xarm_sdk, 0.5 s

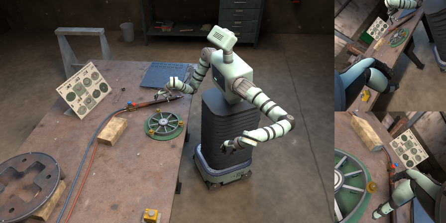R 472 -171 141, -1 -4 -100, 83 -56 1, 81, tips 13 -11 103, 20 88 105, 6 89 105. L 299 518 243, 0 0 -100, -64 77 1, 19, tips 13 -24 104, 18 -56 106, 3 -55 105. Base. Camera 824 1277 1361, -19 -72 -67, -95 31 -7
right.set_servo_cartesian([472.1, -171.0, 141.2, 179.2, 2.2, 56.1])
right.set_gripper_position(850)
right.move_thumb(13.0, -10.6, 103.2)
right.move_index(20.1, 88.2, 104.6)
right.move_middle(5.5, 89.4, 105.5)
left.set_servo_cartesian([299.2, 518.4, 242.7, 179.7, 0.0, -140.0])
left.set_gripper_position(196)
left.move_thumb(12.8, -24.2, 104.1)
left.move_index(17.9, -55.7, 105.7)
left.move_middle(3.2, -55.1, 104.8)
base.move(0.0, 0.0, 0.0)

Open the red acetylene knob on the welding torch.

right.set_servo_cartesian([472.3, -170.5, 141.7, 179.2, 2.2, 56.1])
right.move_thumb(13.2, -10.6, 103.2)
right.move_index(20.1, 88.8, 104.7)
right.move_middle(5.6, 89.5, 105.5)
left.set_servo_cartesian([299.2, 518.9, 242.4, 179.8, 0.1, -140.0])
left.set_gripper_position(201)
left.move_thumb(12.9, -23.6, 104.2)
left.move_index(17.9, -55.8, 105.7)
left.move_middle(3.7, -55.3, 104.8)
base.move(9.7, 39.7, -17.0)
